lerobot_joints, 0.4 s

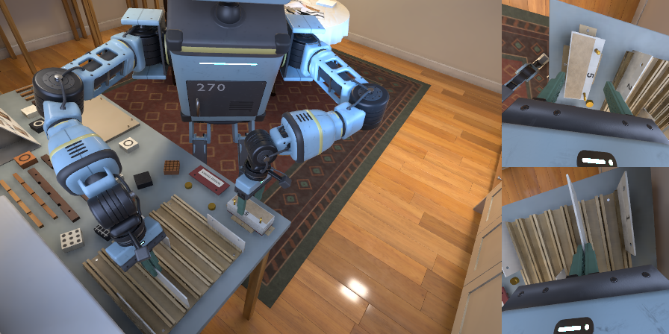R joints 119 31 -112 69 -72 54 -12, 661 -202 80, 21 26 -94, 70 -71 -4, 2. L joints 115 22 -102 102 85 -75 -55, 473 49 73, 6 -6 -100, 69 -71 8, 73. Torso joints 422. Base. Camera 993 -70 767, -69 14 -71, 12 99 8
{"right_j1.pos": 119.3, "right_j2.pos": 31.4, "right_j3.pos": -112.1, "right_j4.pos": 68.6, "right_j5.pos": -72.1, "right_j6.pos": 54.3, "right_j7.pos": -12.5, "right_grip.pos": 2, "left_j1.pos": 115.1, "left_j2.pos": 22.4, "left_j3.pos": -102.0, "left_j4.pos": 101.9, "left_j5.pos": 84.7, "left_j6.pos": -74.6, "left_j7.pos": -55.3, "left_grip.pos": 66, "t1.pos": 422.5, "forward.pos": 0.0, "left.pos": 0.0, "turn_left.pos": 0.0}

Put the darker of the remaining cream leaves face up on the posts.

{"right_j1.pos": 120.7, "right_j2.pos": 33.9, "right_j3.pos": -107.9, "right_j4.pos": 72.1, "right_j5.pos": -58.7, "right_j6.pos": 61.5, "right_j7.pos": -12.8, "right_grip.pos": 0, "left_j1.pos": 114.5, "left_j2.pos": 29.7, "left_j3.pos": -98.3, "left_j4.pos": 115.8, "left_j5.pos": 64.7, "left_j6.pos": -61.3, "left_j7.pos": -42.6, "left_grip.pos": 66, "t1.pos": 422.4, "forward.pos": -0.1, "left.pos": 0.0, "turn_left.pos": 0.0}
